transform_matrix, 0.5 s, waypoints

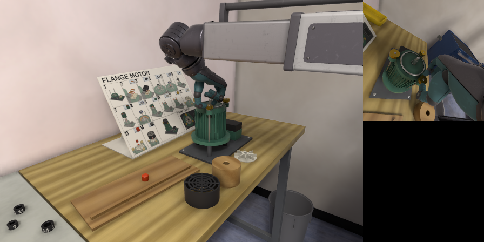R 650 -95 992, 1 0 -100, -44 -90 0, 4, tips 15 29 106, 19 65 104, 7 33 70, -8 29 65, -17 31 56. Base. Camera 296 501 1194, 58 -74 -33, -80 -60 -4
matrix: 0.898 -0.439 0.006 0.650 -0.439 -0.898 -0.001 -0.095 0.006 -0.001 -1.000 0.992; gripper: 0.004; thumb: 0.015 0.029 0.106; index: 0.019 0.065 0.104; middle: 0.007 0.033 0.070; ring: -0.008 0.029 0.065; little: -0.017 0.031 0.056
base: 0.000 0.000 0.000

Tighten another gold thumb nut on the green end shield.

matrix: 0.920 -0.392 -0.002 0.657 -0.392 -0.920 0.000 -0.100 -0.002 0.001 -1.000 1.019; gripper: 0.015; thumb: 0.017 0.024 0.105; index: 0.017 0.071 0.105; middle: 0.006 0.036 0.086; ring: -0.008 0.030 0.073; little: -0.018 0.032 0.068
